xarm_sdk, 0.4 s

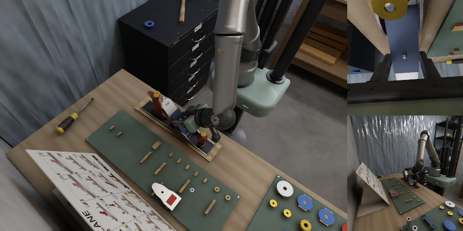R 426 -41 903, -1 -71 -71, 100 -1 0, 51. Base. Camera 846 237 1639, -46 -34 -82, -62 78 3
arm.set_servo_cartesian([425.7, -40.8, 902.9, 179.9, 45.0, 89.1])
arm.set_gripper_position(393)
base.move(0.0, 0.0, 0.0)

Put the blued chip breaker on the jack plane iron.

arm.set_servo_cartesian([425.6, -49.4, 894.6, 179.9, 45.0, 89.1])
arm.set_gripper_position(368)
base.move(0.0, -0.1, 0.0)
